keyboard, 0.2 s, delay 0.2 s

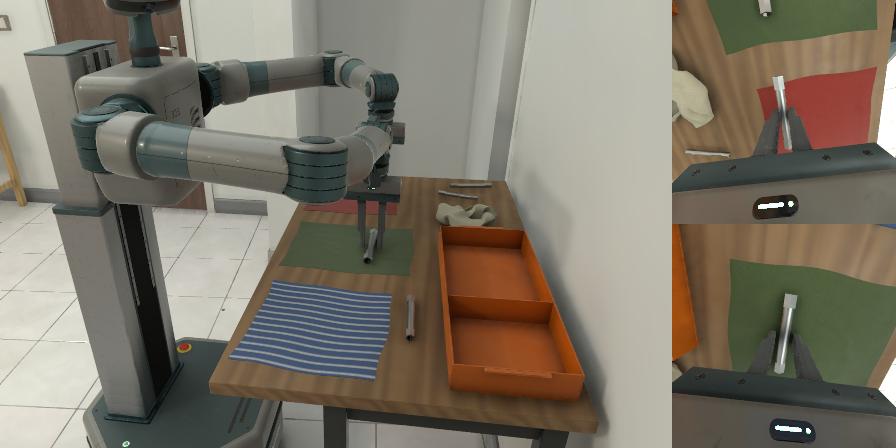R 81 607 1107, 0 100 0, -99 0 17, 31. L 116 547 1345, 0 100 0, -99 0 17, 17. Base. Camera 625, 0 45 89, 100 1 0

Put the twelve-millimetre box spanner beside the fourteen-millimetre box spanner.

R> r10 z5 L> x17
